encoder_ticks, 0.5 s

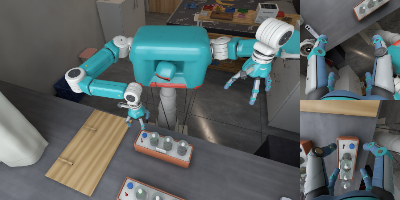R joints 76 48 -69 117 87 -90 -42, 382 -141 219, -1 1 -100, -57 82 1, 84, tips 0 -49 123, 49 0 123, 0 49 123, -49 0 123. L joints 101 75 -58 100 -62 115 -34, 389 302 502, 0 0 -100, 0 -100 0, 126, tips 0 73 123, 73 0 123, 0 -73 123, -73 0 123. Torso joints 480. Base. Camera 911 19 967, -67 -12 -73, -12 99 -4
2908,2594,1268,3375,3033,1024,1573,84,0,-49,123,49,0,123,0,49,123,-49,0,123,3198,2901,1394,3189,1341,3358,1666,126,0,73,123,73,0,123,0,-73,123,-73,0,123,480,0,0,2048

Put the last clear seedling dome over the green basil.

done
